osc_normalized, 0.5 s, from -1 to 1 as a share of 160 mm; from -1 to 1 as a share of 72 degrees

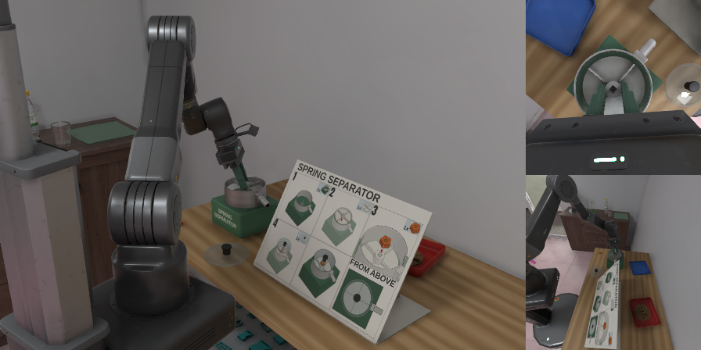R 629 233 137, 18 -29 -94, -86 -52 0, 25. Base. Camera -568 -758 777, 74 57 -37, 61 -79 0

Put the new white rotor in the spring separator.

[0.000, 0.001, -0.154, 0.000, 0.000, 0.000, 1.00, 0.000, 0.000, 0.000]
